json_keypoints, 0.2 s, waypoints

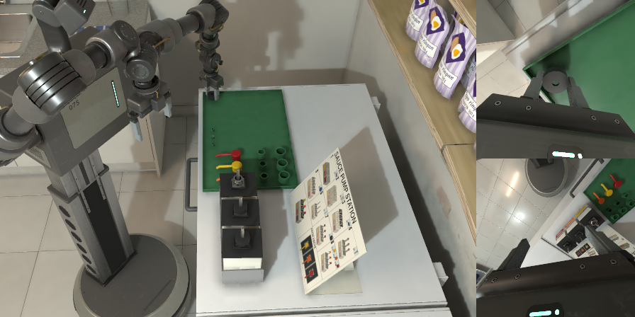R 313 49 542, 0 0 -100, 0 100 0, 110. L -18 720 33, 0 1 -100, 100 -10 0, 45. Base. Camera 1050 -587 1434, -39 55 -74, 82 58 0
{"right": {"points": [313.1, 49.3, 662.3, 313.2, -15.8, 542.4, 313.1, 114.2, 542.3]}, "left": {"points": [-18.0, 718.8, 152.8, 14.4, 716.9, 32.8, -50.2, 723.2, 32.8]}, "base": [0.0, 0.0, 0.000]}

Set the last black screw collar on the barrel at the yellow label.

{"right": {"points": [313.1, 48.1, 662.4, 313.2, -16.9, 542.4, 313.1, 113.1, 542.4]}, "left": {"points": [7.3, 700.3, 182.8, 37.4, 698.4, 62.9, -22.2, 704.2, 62.8]}, "base": [-0.4, 0.0, 0.000]}
